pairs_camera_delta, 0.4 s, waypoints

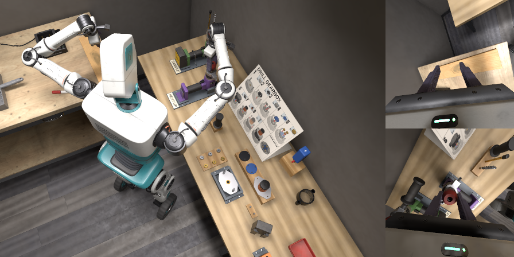R 103 -338 1596, -4 44 90, -60 71 -37, 45. L -498 -477 1604, -5 -1 100, 19 98 2, 62. Base. Camera 1506, 4 -43 -90

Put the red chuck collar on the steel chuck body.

R: position x=+0 y=+2 z=+3 rotation rx=-1.1 ry=+11.5 rz=+24.3 grip=+13 | L: position x=+0 y=+1 z=+1 rotation rx=-0.1 ry=-0.2 rz=+0.0 | base forward=+0 left=+0 turn_left=+0.0
